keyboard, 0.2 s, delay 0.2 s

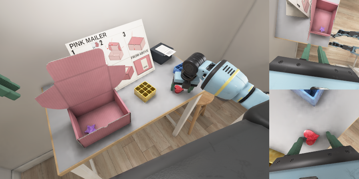R 251 547 475, 3 98 18, 99 0 -16, 80. L -333 279 236, 26 95 16, 51 0 -86, 26. Base. Camera 1363, 0 76 65, 100 0 0

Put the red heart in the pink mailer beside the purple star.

R> r2 x40
